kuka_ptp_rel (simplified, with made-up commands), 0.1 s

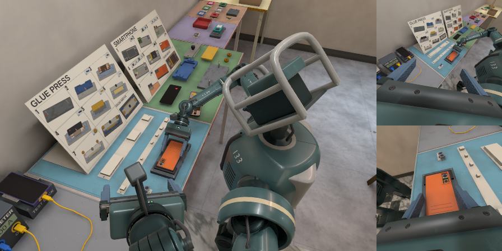R joints 75 71 -103 108 -38 41 -89, 393 -181 44, 5 83 -55, 100 -6 0, 77. L joints 59 95 -1 108 -37 86 -24, 293 314 492, 47 -72 -50, -87 -48 -12, 110. Torso joints 489. Base. Camera 138 585 932, 18 -72 -67, -96 -27 4

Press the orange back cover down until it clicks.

L: PTP_REL {A1 -0.13, A2 0.01, A3 0.10, A4 0.00, A5 0.00, A6 -0.02, A7 -0.01}
